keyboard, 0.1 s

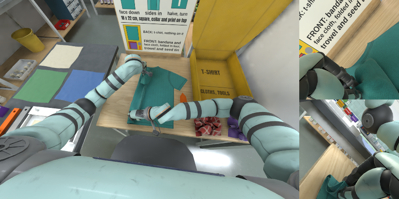R -98 533 159, -34 94 7, -92 -34 19, 0, tips 11 32 106, 18 42 105, 4 42 106. L -43 504 451, 2 100 7, -19 7 -98, 0, tips 13 -30 105, 18 -42 105, 3 -40 104. Base. Head 7 55. Camera 1346, -1 89 46, 100 1 0

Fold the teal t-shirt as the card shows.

L> a5 r7 w1 q1
